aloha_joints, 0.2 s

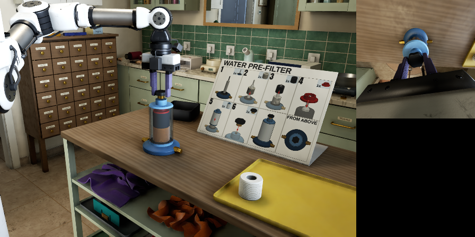R joints -35 110 86 103 70 89 -70, 702 -156 1073, 0 0 -100, 3 -100 0, 37. Torso joints 684. Camera -143 -632 1314, 85 42 -32, 44 -90 1
[-0.614, 1.919, 1.505, 1.791, 1.219, 1.556, -1.221, 0.34, 0.684]

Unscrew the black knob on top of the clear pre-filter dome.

[-0.616, 1.913, 1.503, 1.796, 1.225, 1.559, -1.696, 0.00, 0.684]
